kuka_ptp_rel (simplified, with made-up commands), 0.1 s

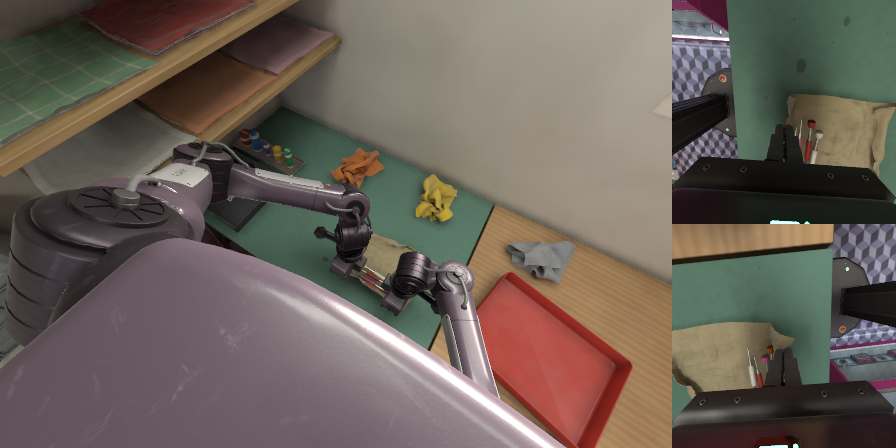R joints 10 -3 -32 76 -72 -85 14, 353 22 68, -5 0 -100, -100 0 5, 2. L joints 43 42 -81 95 -69 -33 43, 355 174 67, -5 0 -100, 100 0 -5, 2. Torso joints 914. Base. Head 35 59. Camera 110 41 808, 42 29 -86, 57 -82 0

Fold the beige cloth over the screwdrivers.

R: PTP_REL {A1 1.56, A2 -1.34, A3 1.80, A4 -2.64, A5 -0.84, A6 -0.48, A7 -0.71}
R: GRIP(3.5)
L: PTP_REL {A1 0.82, A2 -1.16, A3 0.30, A4 -2.38, A5 -1.06, A6 1.24, A7 -0.70}
L: GRIP(3.5)
